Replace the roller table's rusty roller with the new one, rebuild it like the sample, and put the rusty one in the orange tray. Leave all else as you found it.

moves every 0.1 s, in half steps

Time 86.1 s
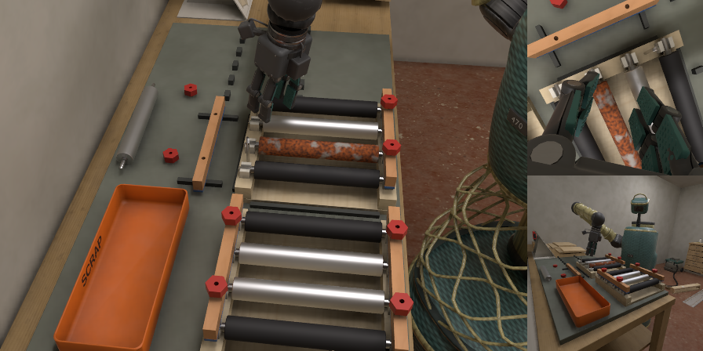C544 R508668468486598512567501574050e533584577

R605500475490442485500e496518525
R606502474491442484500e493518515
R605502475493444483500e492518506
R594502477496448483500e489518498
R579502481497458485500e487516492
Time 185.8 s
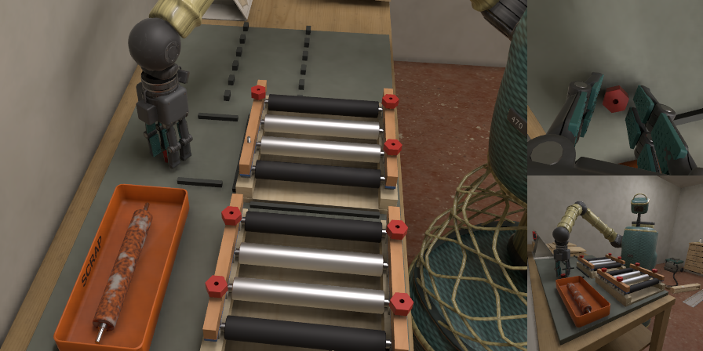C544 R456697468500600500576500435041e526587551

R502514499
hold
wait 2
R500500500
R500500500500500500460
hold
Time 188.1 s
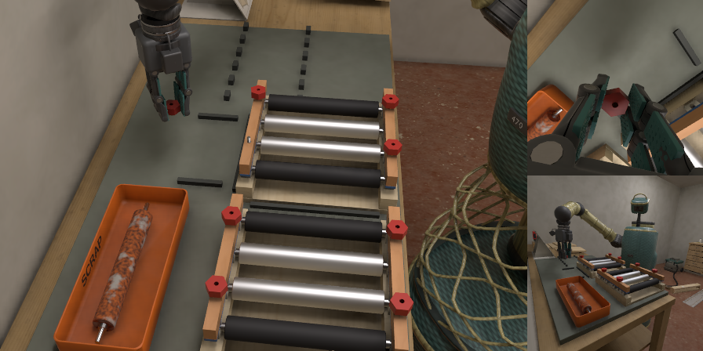C544 R460668467499600500587501550027e528587564

R550492491500422500500
R558496488502422499500e498512526
R561498489502420499500
R561502489499420498500
R560500487499420498500
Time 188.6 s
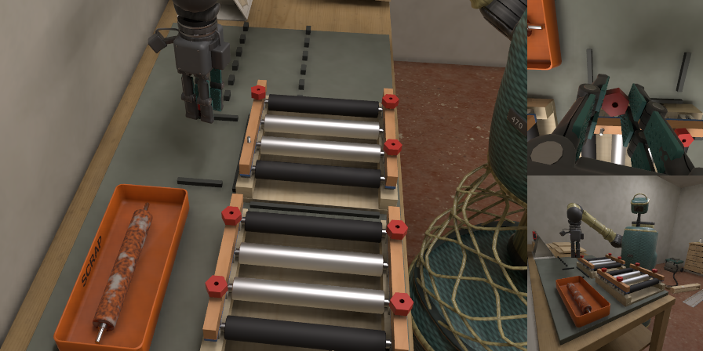C544 R476668464500600500529500596027e528589571

R561500489500420500500e496516518
R561500489500420500500e494518519
R561500489502422499500e493516515
R558500488502424499500e495514511
R554502489500428500500e494516509
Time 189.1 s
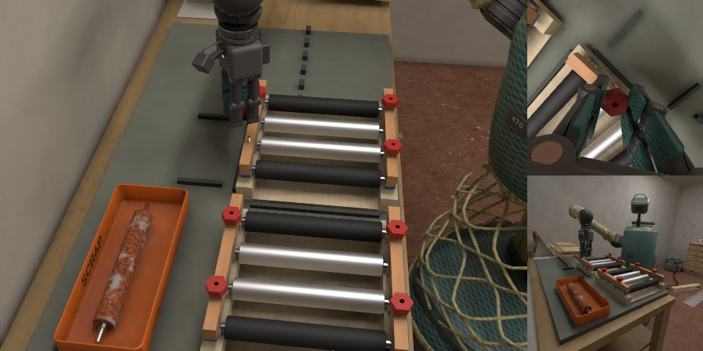C544 R492668461500600500456500590027e527593575

R541510493500446500500
R522518497499472498500
R508520497500490497500
hold
R502502499500500500500
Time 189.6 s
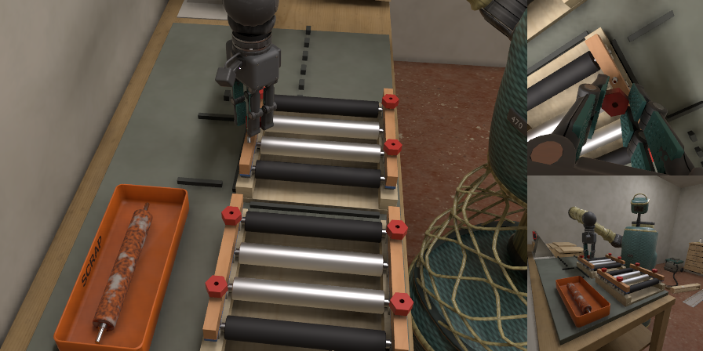C544 R497671460501600500439500579027e525596576

hold
hold
R498500497
R495500493
R494502492
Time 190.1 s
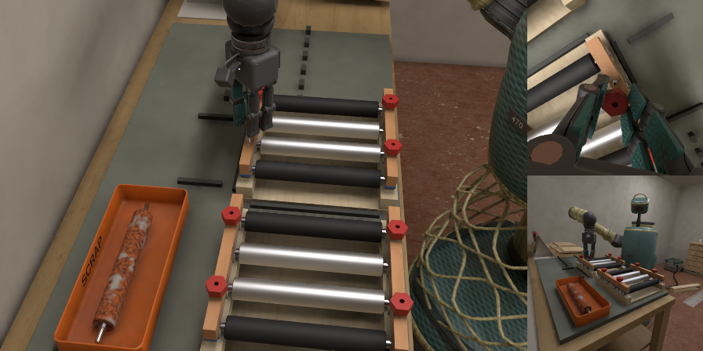C544 R496671459501600500439500579027e525596575

R494504492
R493504490
R495502489
R495502489
R495504493
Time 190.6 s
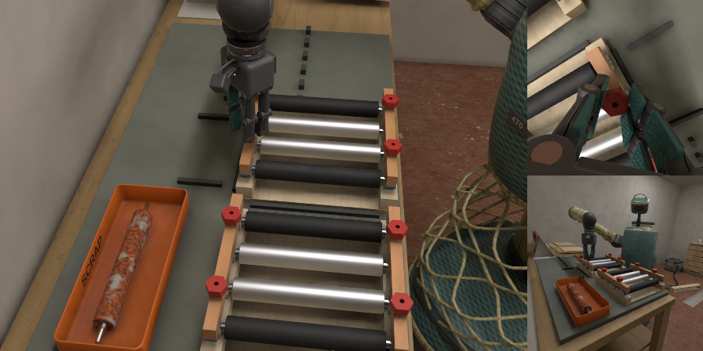C544 R494672457501600500439500579027e524596572

R499508498
R500510500
R500510500
R500510500
R502510499
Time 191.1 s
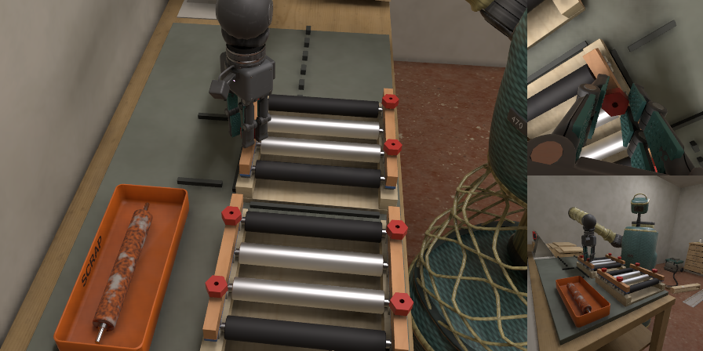C544 R494675457500600500439500579027e524597572

R502510499
R500508500
R500504500
hold
R500500500
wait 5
R500500500500502500500
R500500500500512503500
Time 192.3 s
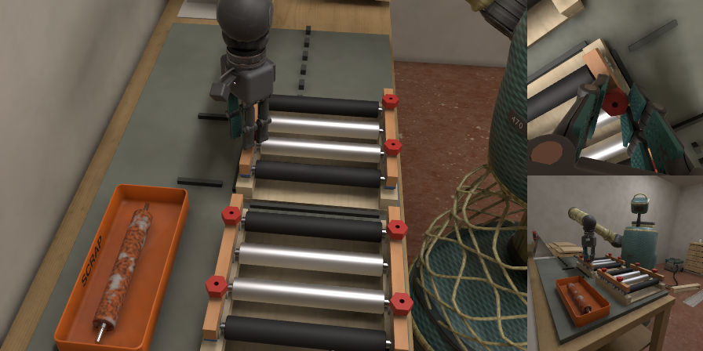C544 R494676457500600500440500580027e524597572

R500500500500528503500
R500500500500560500500
R500500500500590500500e515468487
R500500500500604500500
R500500500500608500500e520462483
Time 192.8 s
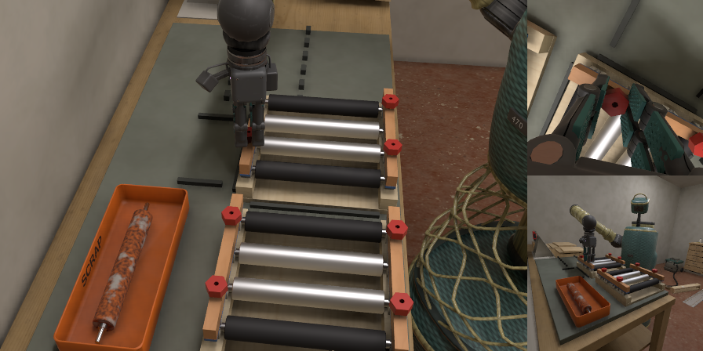C544 R494676457500600500499500600027e527590570

R500500500500606500500
R500500500500606500500e522460479
R500500500500608500500
R500500500500608500500e526456474
R500500500500608500500
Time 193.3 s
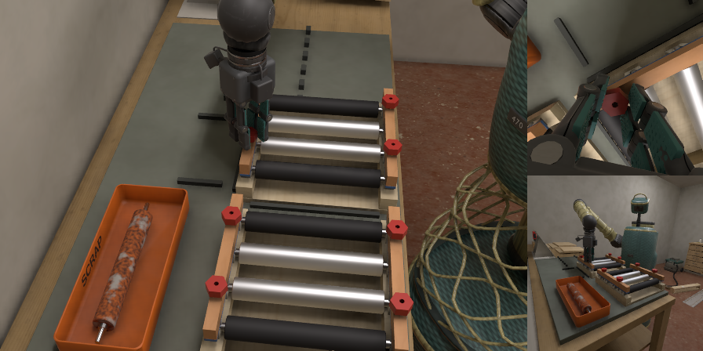C544 R494676457500600500585500553027e534578564

R500500500499608498500
R500500500499606498500e533458467
R500500500500606500500
R500500500500608500500e536456460
R500502500500608500500
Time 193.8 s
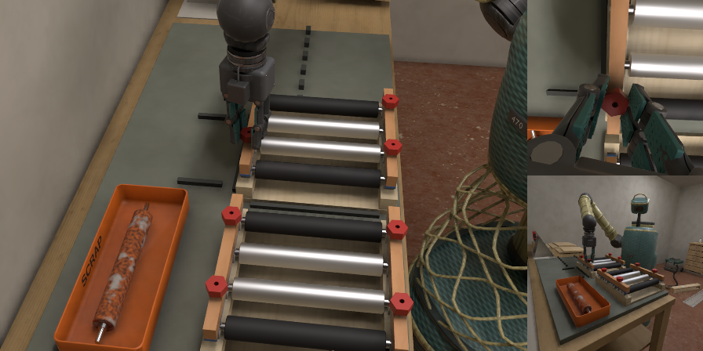C544 R494676457500600500590500456027e543566554

R500502500499606498500
R500502500500606497500e545458446
R500502500500608497500
R500502500499608498500e546464440
R500502500500606500500
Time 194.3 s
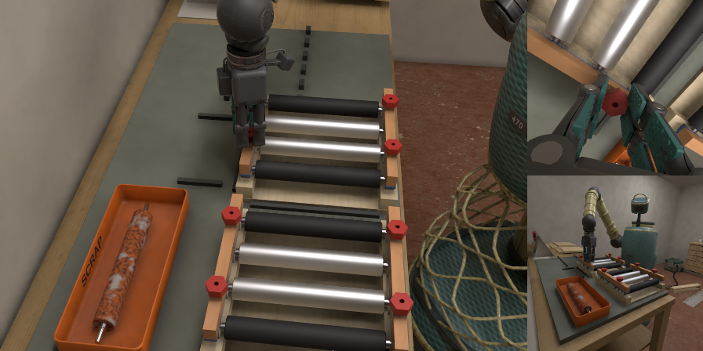C544 R494676457500600500509500400027e556554539

R501502502502606499500e549470431
R501502502502608499500
R501502502500608500500
R501502502500606500500e549482421
R500502503502606499500
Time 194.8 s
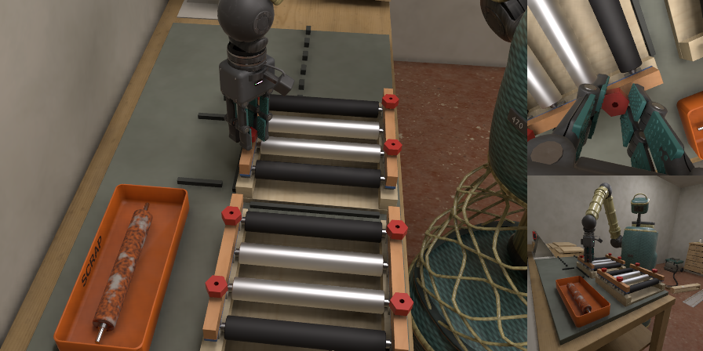C544 R494676457500600499420499440027e571547519

R500502503502608499500
R500502503502600499500e548500422
R500502503502562499500
hold
hold
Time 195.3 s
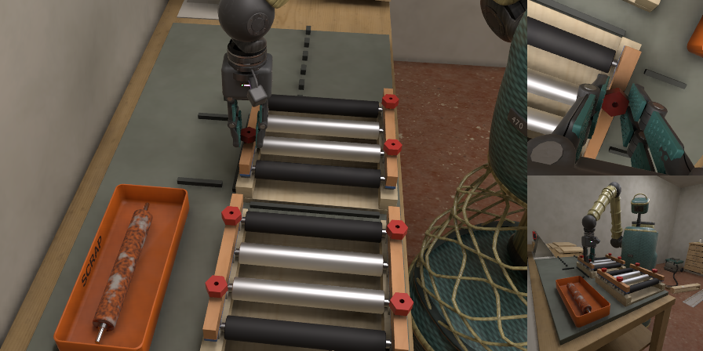C544 R494676457500600499400500505027e580546504

hold
R500500500500500500500
hold
hold
hold
R500500500500500500500
